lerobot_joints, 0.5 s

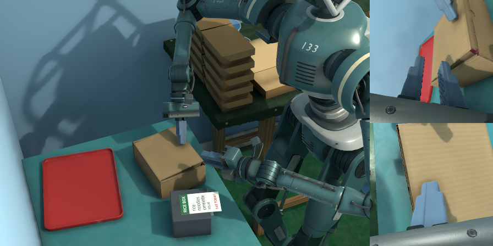R joints 59 65 -85 120 -110 41 -38, 411 -163 103, 29 51 -81, 95 -3 32, 0. L joints 15 38 -50 116 64 -18 76, 405 -10 146, 44 -87 -20, -31 6 -95, 20. Torso joints 451. Base. Camera 1029 1114 1349, -34 -69 -64, -88 47 -4
{"right_j1.pos": 58.5, "right_j2.pos": 65.1, "right_j3.pos": -84.8, "right_j4.pos": 119.8, "right_j5.pos": -109.9, "right_j6.pos": 40.7, "right_j7.pos": -38.5, "right_grip.pos": 0, "left_j1.pos": 15.3, "left_j2.pos": 38.3, "left_j3.pos": -50.3, "left_j4.pos": 115.7, "left_j5.pos": 64.0, "left_j6.pos": -17.7, "left_j7.pos": 75.6, "left_grip.pos": 18, "t1.pos": 450.7, "forward.pos": 0.0, "left.pos": 0.0, "turn_left.pos": 0.0}

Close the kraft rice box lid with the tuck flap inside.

{"right_j1.pos": 55.9, "right_j2.pos": 64.3, "right_j3.pos": -85.8, "right_j4.pos": 118.3, "right_j5.pos": -112.6, "right_j6.pos": 38.3, "right_j7.pos": -38.2, "right_grip.pos": 0, "left_j1.pos": 15.2, "left_j2.pos": 38.7, "left_j3.pos": -49.7, "left_j4.pos": 116.7, "left_j5.pos": 63.7, "left_j6.pos": -18.3, "left_j7.pos": 76.4, "left_grip.pos": 18, "t1.pos": 450.5, "forward.pos": 0.1, "left.pos": 0.0, "turn_left.pos": 0.0}
